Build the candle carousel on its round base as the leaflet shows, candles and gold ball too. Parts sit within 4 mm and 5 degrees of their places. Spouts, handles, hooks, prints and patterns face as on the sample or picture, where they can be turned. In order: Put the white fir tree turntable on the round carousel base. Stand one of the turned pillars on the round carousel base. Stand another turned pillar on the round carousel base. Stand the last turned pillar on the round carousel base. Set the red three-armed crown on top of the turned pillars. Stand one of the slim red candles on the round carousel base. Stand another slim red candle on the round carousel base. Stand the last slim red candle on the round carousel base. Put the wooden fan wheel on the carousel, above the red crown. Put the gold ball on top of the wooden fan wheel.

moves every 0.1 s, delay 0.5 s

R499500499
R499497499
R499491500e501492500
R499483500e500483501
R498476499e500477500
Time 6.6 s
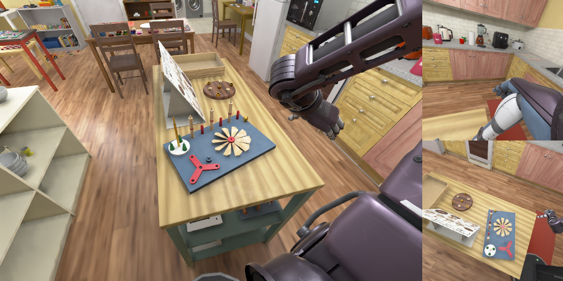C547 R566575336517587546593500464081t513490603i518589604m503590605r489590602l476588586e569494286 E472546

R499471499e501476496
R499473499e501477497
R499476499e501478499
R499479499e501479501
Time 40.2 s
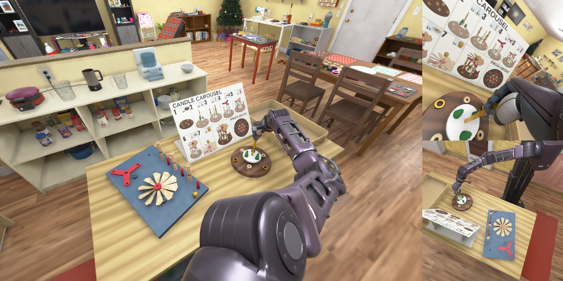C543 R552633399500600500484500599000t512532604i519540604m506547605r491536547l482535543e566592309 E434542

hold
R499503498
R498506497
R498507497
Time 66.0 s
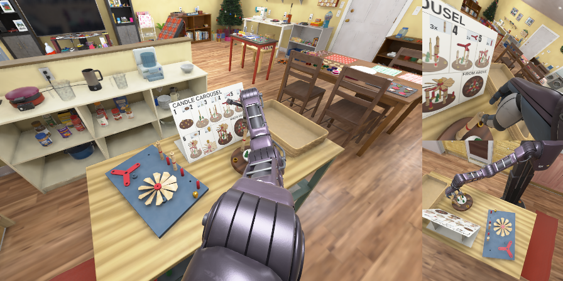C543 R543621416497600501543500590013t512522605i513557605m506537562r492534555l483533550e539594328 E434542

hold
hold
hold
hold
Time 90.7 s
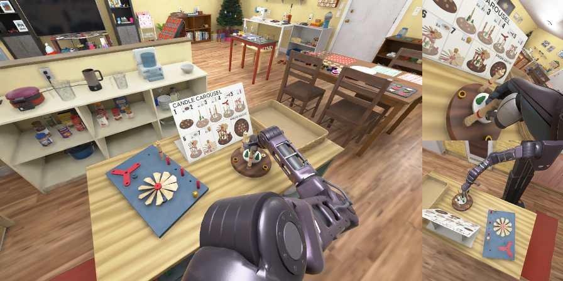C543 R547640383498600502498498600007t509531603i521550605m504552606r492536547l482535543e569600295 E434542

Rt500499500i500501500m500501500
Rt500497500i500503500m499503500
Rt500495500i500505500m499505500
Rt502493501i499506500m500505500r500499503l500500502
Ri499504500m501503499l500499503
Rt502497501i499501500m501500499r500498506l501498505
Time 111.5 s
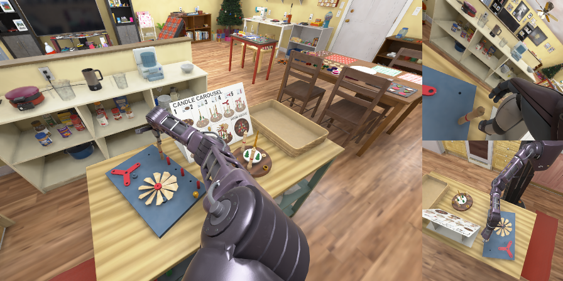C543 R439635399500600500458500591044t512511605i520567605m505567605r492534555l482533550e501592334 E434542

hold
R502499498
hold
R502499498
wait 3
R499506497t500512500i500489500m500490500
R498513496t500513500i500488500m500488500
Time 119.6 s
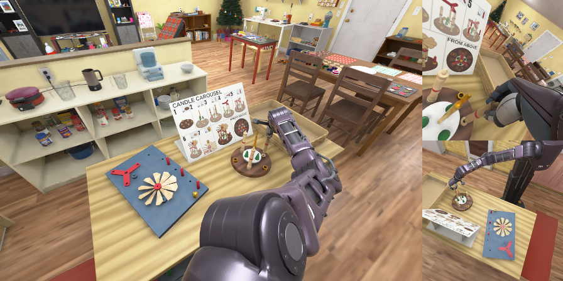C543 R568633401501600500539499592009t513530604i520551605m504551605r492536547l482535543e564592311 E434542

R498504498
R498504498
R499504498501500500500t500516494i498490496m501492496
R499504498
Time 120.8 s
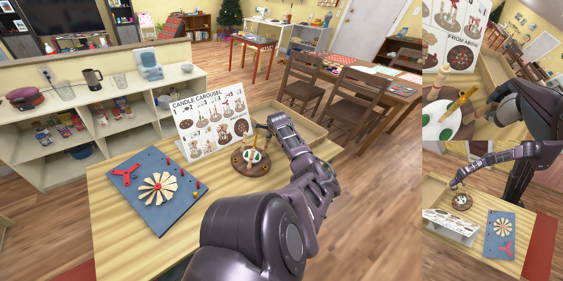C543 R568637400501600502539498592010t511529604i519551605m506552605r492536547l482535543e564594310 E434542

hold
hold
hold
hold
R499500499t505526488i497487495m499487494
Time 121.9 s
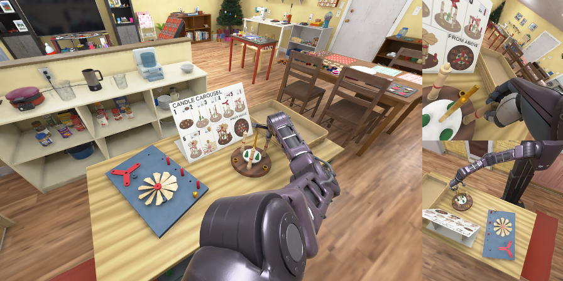C543 R568637400501600502539498592009t512530604i519550605m506552604r492536547l482535543e564594310 E434542

R502517499t504530483i501481492m504488494
R502518499
R501518498
Rt500526485i496478492
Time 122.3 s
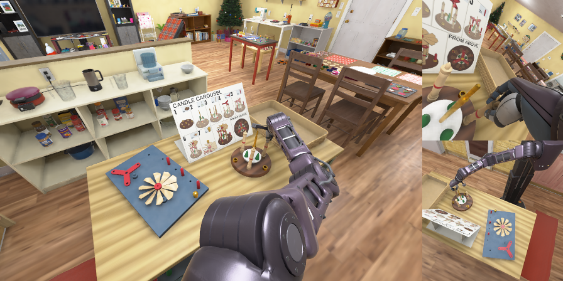C543 R568638401501600503539496592007t512532603i517553605m501549603r492536547l482535543e564595311 E434542

R501514498
R501513497t499520488m500494497
hold
hold
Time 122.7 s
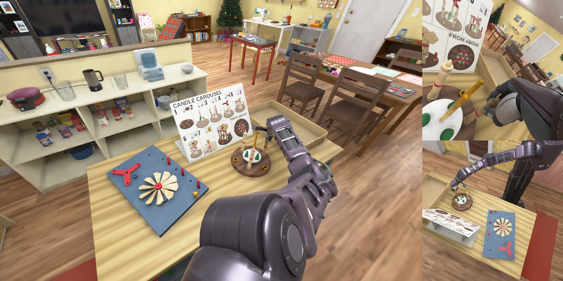C543 R568640402501600504539496592000t518538600i523558606m505543601r492536547l482535543e563595311 E434542

R501509498
R500506498
R499504499
R499502499
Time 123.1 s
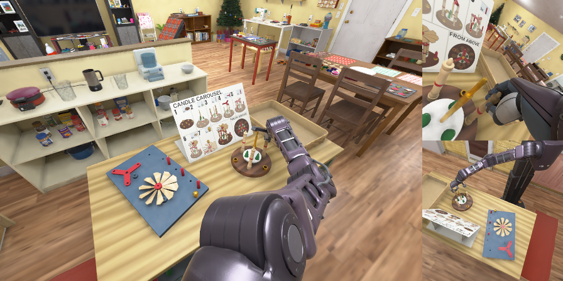C543 R568641402501600504539495592000t518541599i525559606m505544601r492536547l482535543e563596311 E434542

hold
hold
R499502497t499517491i492477493m499495498
R499502495t498514493i492479493m499496498
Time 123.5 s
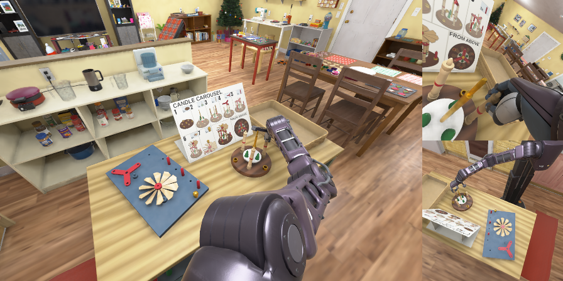C543 R568640401501600503539496592000t518540599i525559606m505544601r492536547l482535543e563595310 E434542

R500502494t498512495i493480494m500497499
R500503493t499510495i495480494m501498499
R500503492t499509496i495481495m501499500
R500503492
R501503493t498509496i495482495
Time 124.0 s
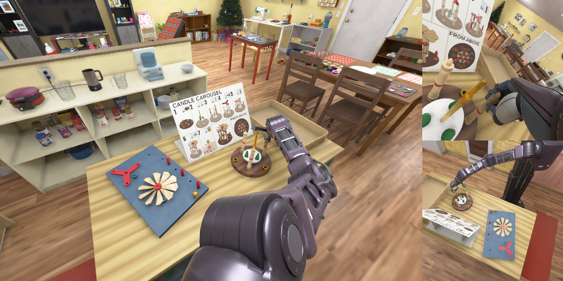C543 R567640400501600503539497592000t517540599i524559607m504544601r492536547l482535543e563595309 E434542

R501503494t498509496
R500502495i495482495m500500499
R500501497
R500501498t499509496i494483496
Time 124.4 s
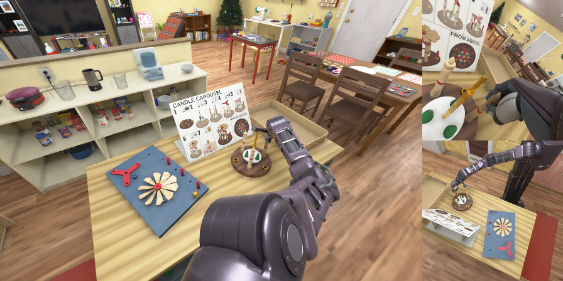C543 R567640398501600503539497592000t517539600i524560607m505544602r492536547l482535543e564596307 E434542

Rm501500500
hold
hold
R499499499500500500500
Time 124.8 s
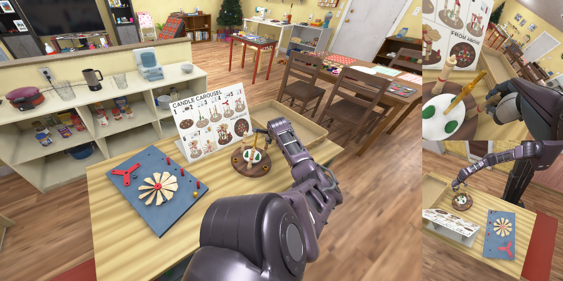C543 R567640397501600503539497592001t517539601i524559607m504544602r492536547l482535543e565597306 E434542

hold
hold
hold
Rt499506498i497489498
Rt500501500i500498500
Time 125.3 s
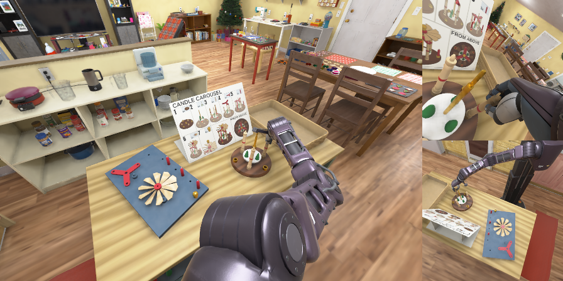C543 R568640397501600503539497592002t517538601i523561607m505544602r492536547l482535543e565596306 E434542

Rt500498500i500502500m500502500
Rt500496500i499503499m500504500
Rt499490501i499505499m500510501r500499501l500499501
Rt497485502i498503498m500515502r500498503l500500502
Rt497487503i497500499m500516503r500499505l500499503
R498500500t497491502i498496500m500512503r500499504
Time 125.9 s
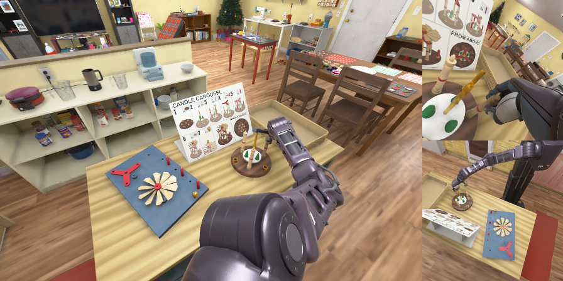C543 R568640397501600503539497592004t517537602i524563607m505545602r492536547l482535543e565597306 E434542

Rt498495501i499495500m501502501l501498504
Rm501497500r500500502
Rt499498500r500500502
Ri499498500m500498500l500500502
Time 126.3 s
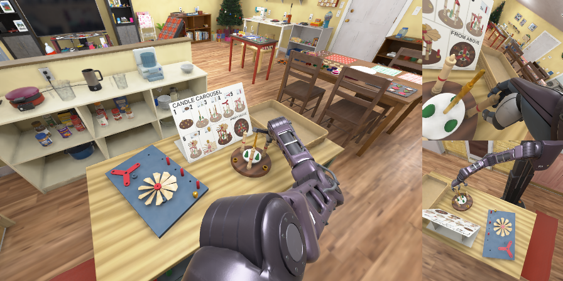C543 R568640397501600503539497592029t515522604i521566605m505562605r492534551l482534545e565596306 E434542

Rr500500502
Ri499498500
hold
hold
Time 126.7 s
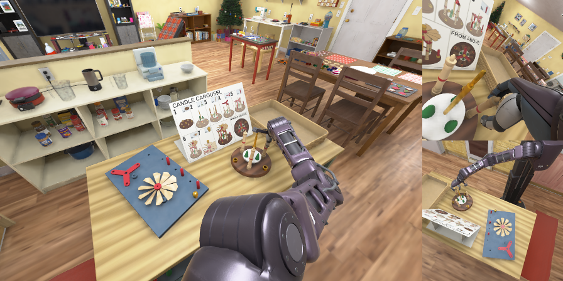C543 R567640397501600503539497592030t513519604i520562606m506561605r492534553l482533549e565596306 E434542

R499499501t500509500i500494500m500490500
R499498504499500499500t500511500m500489500
R499497506t500505500i501494500m500495500
R499497506t500504500i500493500m500497500
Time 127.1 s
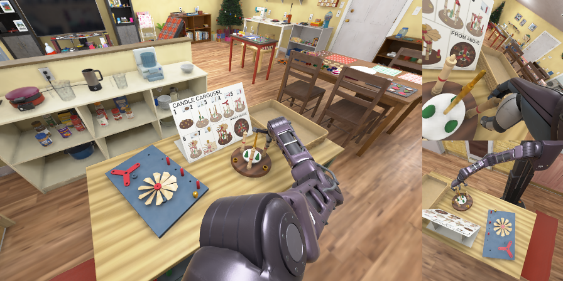C543 R567640397501600503539497592030t513518604i519560606m506560605r492534555l482533550e565596306 E434542

R499497504t500504499i500497499m500497499
Rt501513496i499495498m499493497r500500498l500500498
R499500501t502516494i499493497m499493497
R500501502r500500497l501500498
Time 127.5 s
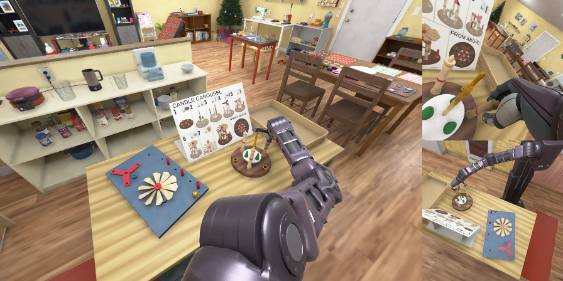C543 R568639398501600502539498592015t513526605i520555606m506551605r492534555l482533550e564596308 E434542

R500502501t501511497i499492498l501501498
R499503500i498491497r500500498
R499504499t501512496r500500498l500500498
Rt502514495i498490497m500495498r500500498l500500498
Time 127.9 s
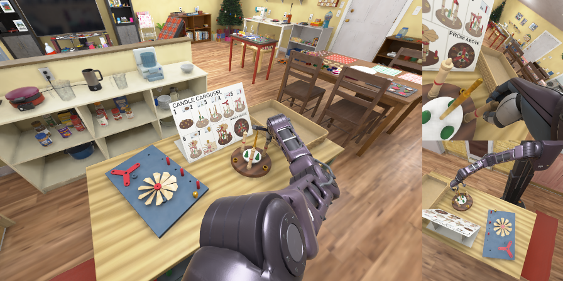C543 R568639400501600502539498592009t512529604i520553605m505548604r492534553l482533548e563595309 E434542

Rt502516494i498489496m500494498r500500498
Rt502516494r500500498l500500498
Rr500501498
R499502499t501508498i499494499m500497499r500500499
R499501499t501500500i500500501m500501500r500500501l500500501
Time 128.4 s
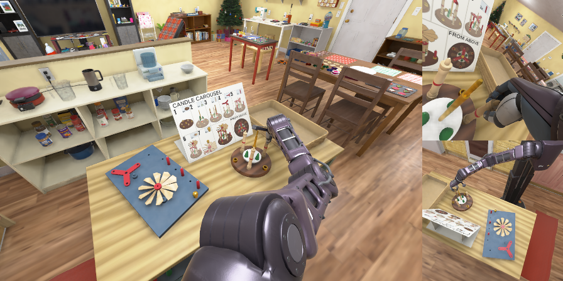C543 R568640401502600502539497592008t512529604i520552605m505547604r492534550l482534545e563595310 E434542

R499500499t500498500i500502500m500503500
Rt500496500i500504499m500505500
R499499499t500491500i500509499m500512500r500500502l500500501
R498497499t500491500m500511501l501499502
R498494499i500503500l501499502
R499490499r500500502l500499502
R499487499m501501500
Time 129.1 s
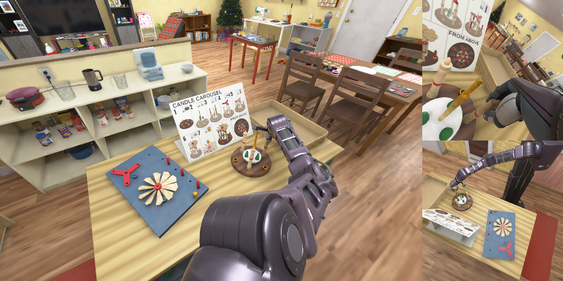C543 R568640400502600502539498592012t512527604i520554606m505549604r492534549l482534545e563595310 E434542

R498484499r500500502l500500502
R498483499
R498485499r500500502
R499488499l500500501
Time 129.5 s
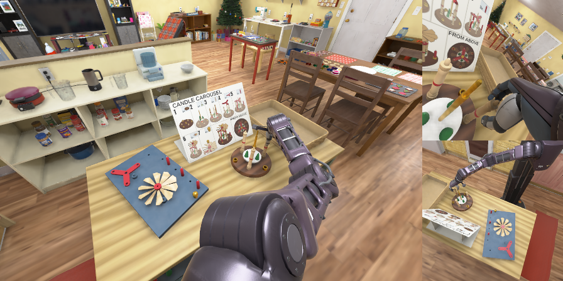C543 R568638400502600502539498592030t512518604i520561605m505560605r492534551l483533547e564594310 E434542

R499492499
hold
R498498500
hold
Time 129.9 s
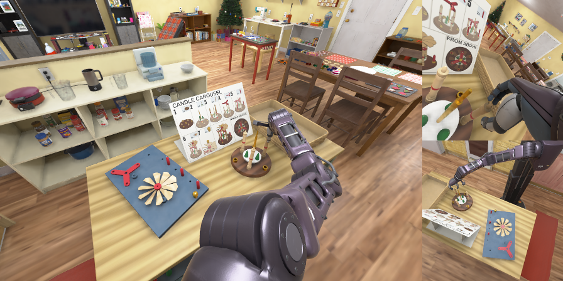C543 R568632400502600502539497592031t512518604i520561605m506561605r492534554l482532549e565592310 E434542

hold
hold
R499494499t501493500i500507500m500507500
R499486499
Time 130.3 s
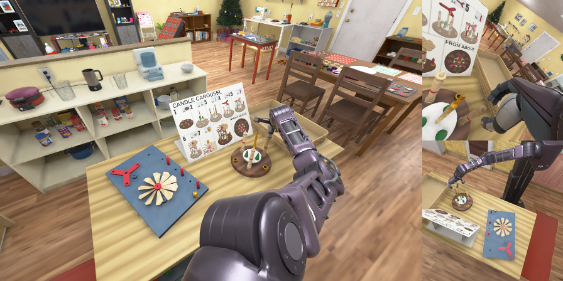C543 R568630400502600502539498592031t512518604i520561605m506561605r492534555l482532550e565592310 E434542

R498477499
R498471499
R498469499
R498471499
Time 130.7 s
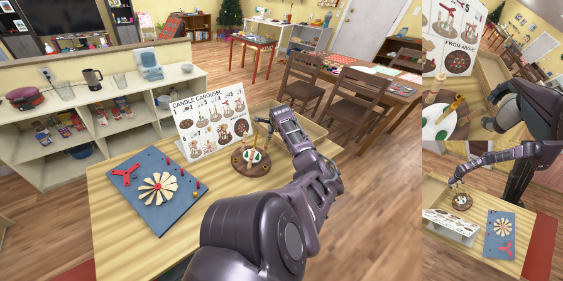C543 R568629400502600502539498592034t512516604i520562605m506563605r492534555l482532550e565591310 E434542

R498478499
R499485500
R499492500
hold
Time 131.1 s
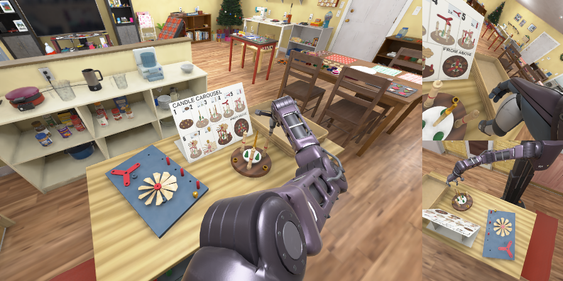C543 R568619400502600502539497592044t513511604i520567605m506568605r492534555l482532550e567588311 E434542

hold
hold
Rt500499501i500501501m500499500
Rt500495501i499507501m499491498
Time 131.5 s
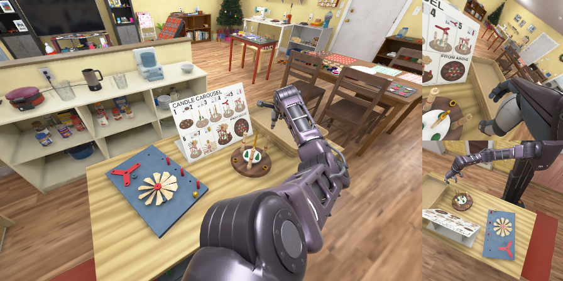C543 R568612400501600502539498592044t513511604i520567605m506568605r492534555l482532550e567586312 E434542

Rt500488501i496514501m499476483
Rt500483499i495518498m499471467
Rt500484498i494513497m500482467
Ri498507498m501494476
Ri498503499m501498491
Rm500499495
hold
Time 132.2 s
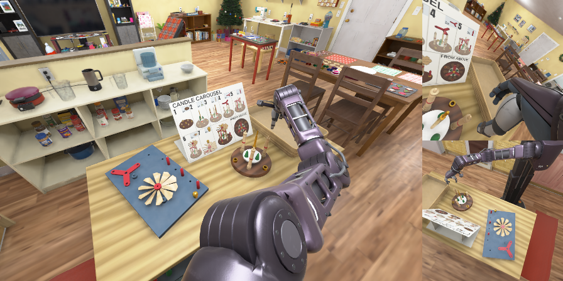C543 R568612400502600502539498592050t513502605i517579607m505549594r492534555l482532550e567586312 E434542

Rm500500498 B501502500
B505508499
B510517499
B515526498
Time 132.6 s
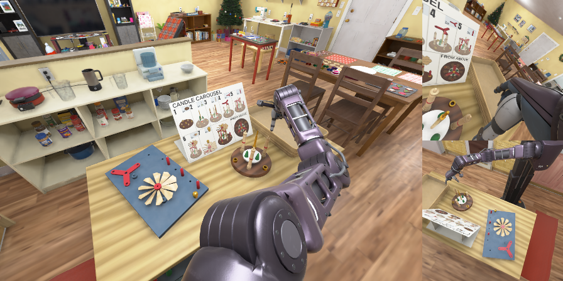C543 R568612400502600502539498592061t513489603i513589604m505537565r492534555l482532550e567586312 E434542

B519534497
B523541496
B527548496
B530553496
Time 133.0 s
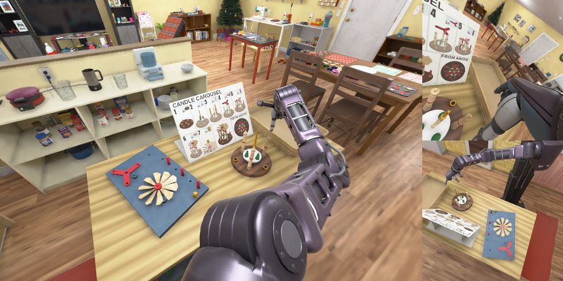C543 R567613400501600502539498592061t513489603i513588604m505537563r492534555l482532550e564586310 E434542

B532556496
B534558495
B534558495
B534558495
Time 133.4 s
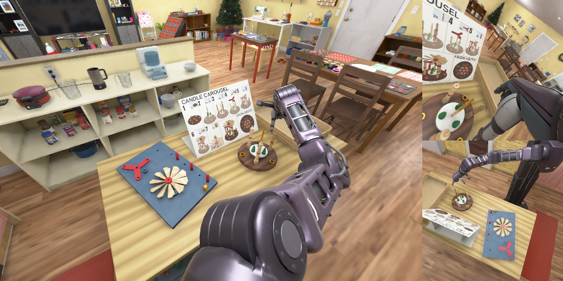C543 R568612400502600502539498592061t513489603i513588604m505537563r492534555l482532550e564586309 E434542

B532556495
B530553495
B528549496
B524543497
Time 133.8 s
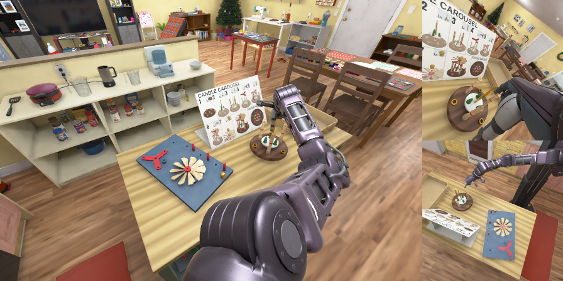C543 R568612400502600502539497592061t513489603i513588604m505537563r492534555l482532550e564586310 E434542

B521537497
B516528497
B512520498
B506511499
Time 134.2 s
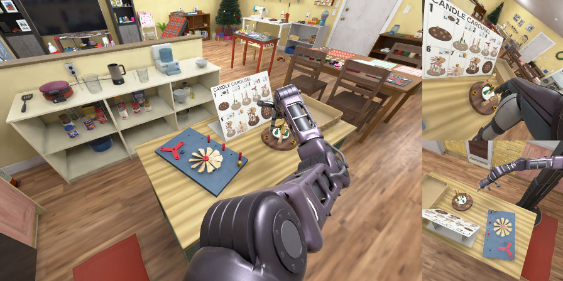C543 R568612400502600502539497592061t513489603i513588604m505537563r492534555l482532550e565586311 E434542

B504503500
B509500498
B519500495
B531500491
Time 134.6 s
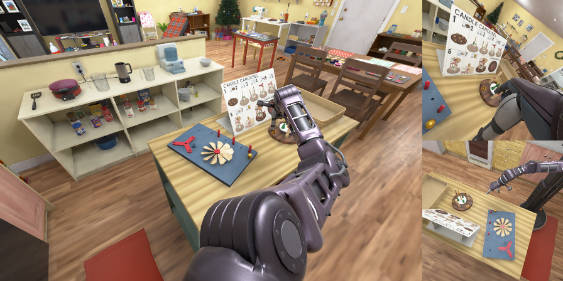C543 R569612401502600502539497592061t513489603i513588604m505537563r492534555l482532550e567586313 E434542

B541501489
B550501487
B557501486
B561500484
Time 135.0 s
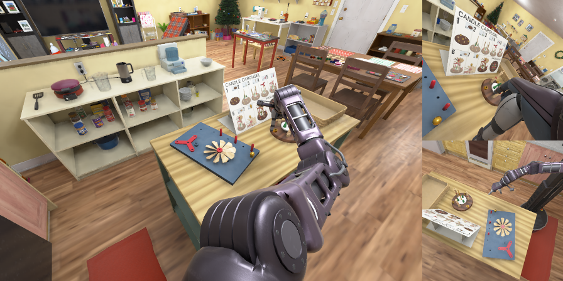C543 R568613401501600502539498592061t513489603i513588604m505537563r492534555l482532550e564586313 E434542

B564501483
B567501482
B567500482
B564500483
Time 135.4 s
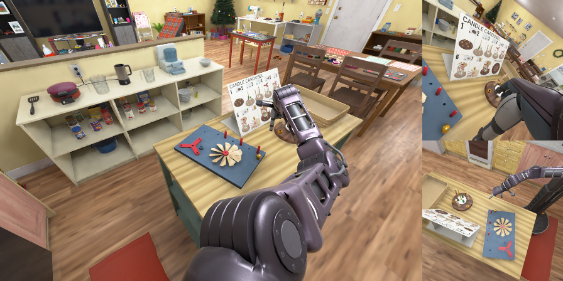C543 R567612401502600502539497592061t513489603i513588604m505537563r492534555l482532550e564586314 E434542

B560501484
B554501486
B546500488
B537500490
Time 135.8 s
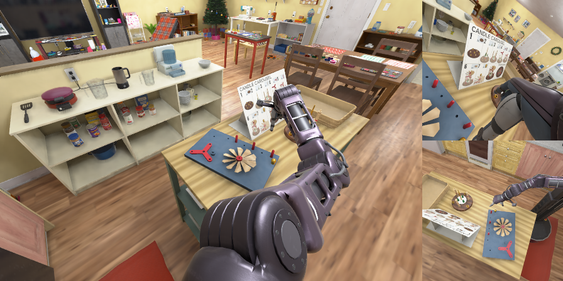C543 R568612400502600502539498592061t513489603i513588604m505537563r492534555l482532550e567586312 E434542

B528500492
B516500495
hold
hold
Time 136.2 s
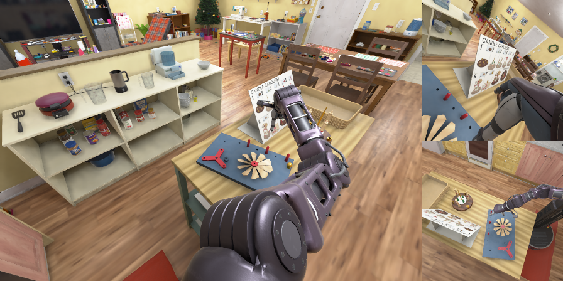C543 R569612400502600502539498592061t513489603i513588604m505537563r492534555l482532550e568586312 E434542

R502499497
hold
hold
hold
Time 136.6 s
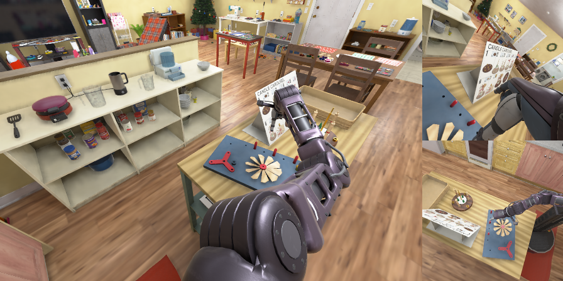C543 R569612400502600502539498592061t513489603i513588604m505537563r492534555l482532550e568586311 E434542

E490496
E468488
E444479
E434475
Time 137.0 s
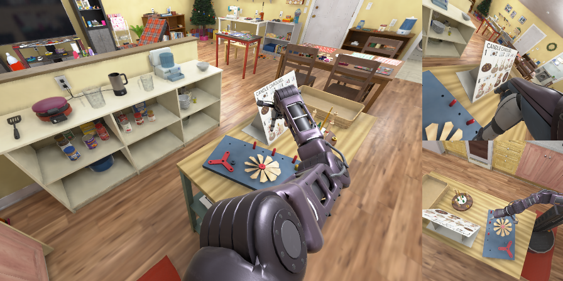C543 R568612400501600502539498592061t513489603i513588604m505537563r492534555l482532550e567586312 E434542

E447480
hold
hold
hold
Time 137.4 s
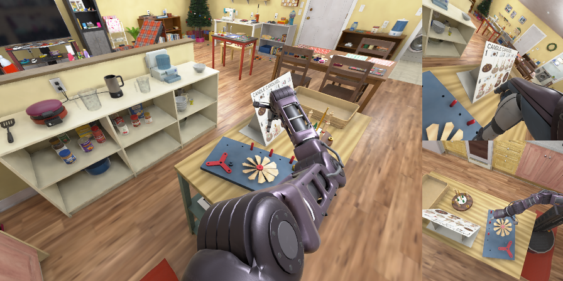C541 R556613404501600502532498595061t513489603i513588604m505537563r492534555l482532550e561586316 E430541

hold
hold
hold
R494504496500501500500t500502501i500497501
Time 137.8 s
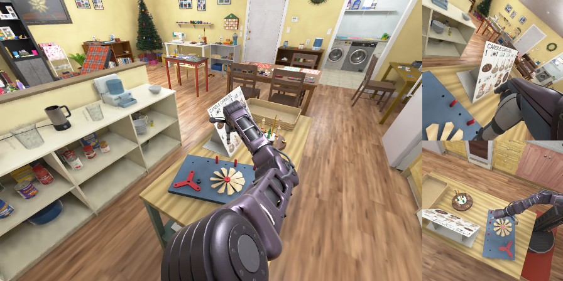C537 R517615411501600502512498599061t513489603i513588604m505537563r492534555l482532550e541588326 E417536

R489509493500503501500t500509500i500491498
R482515489500504502500t500512496i500488494
R476520486501506504500t500512494i500488488e499509496
R470527482501509505500i500490488e500509495
R466533479501511506500i500497494e499509495
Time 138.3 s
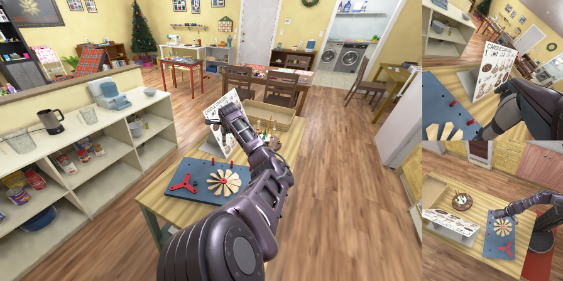C537 R516615411501600502512498599060t513490603i513587604m505537563r492534555l482532550e540588326 E417536

R463536477501513507500i500497497e494510498
R461538477501514508500t499495489e492508500
R461539477502515509500t499501488e490506503
R461540477503515509500t499501498i500498500e486507504
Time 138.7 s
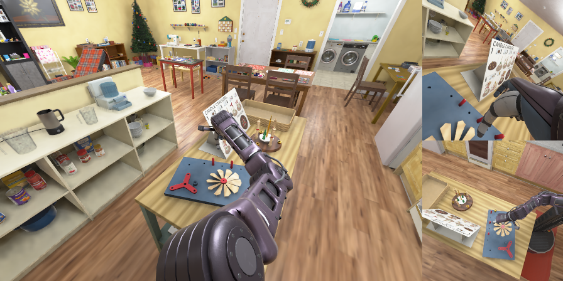C537 R507623406497600503520497598031t517510603i513570594m505537563r492534555l482532550e540592324 E417536

R461540477503515508500t500505501i501494499m500500498r499500499l500501499e481506507
R462540478503514507500t500503496i500501500m500500499r499500501l500501500e477505510
R468536481502512506500t500502495m500500501r500500501l500500501e477509507
R475530486502509505500m500500501e478515501
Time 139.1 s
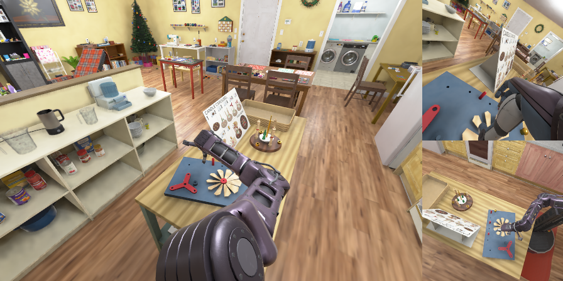C537 R492639397487599507538498592033t513507596i513568591m505537563r492534555l482532550e538596324 E417536

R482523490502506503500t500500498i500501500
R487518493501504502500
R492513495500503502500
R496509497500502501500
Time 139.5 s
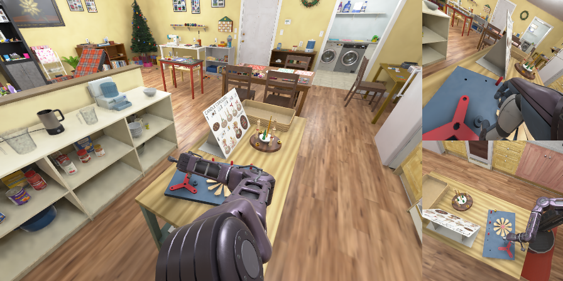C537 R477655389480597514555499583028t513511592i513567591m505537562r491534555l482533550e530599327 E417536

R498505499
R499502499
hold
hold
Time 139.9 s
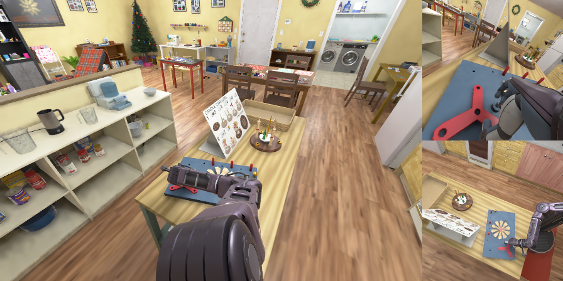C537 R472663387477596517561500579029t513511590i513568591m505537562r492534556l482533550e524604325 E417536

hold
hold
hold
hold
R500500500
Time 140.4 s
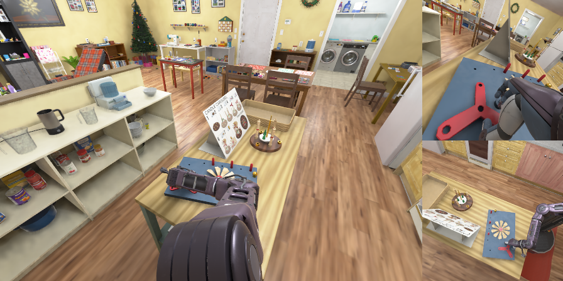C537 R471664386478596518562500579029t513511590i513568591m505537562r492534556l482533550e523605325 E417536

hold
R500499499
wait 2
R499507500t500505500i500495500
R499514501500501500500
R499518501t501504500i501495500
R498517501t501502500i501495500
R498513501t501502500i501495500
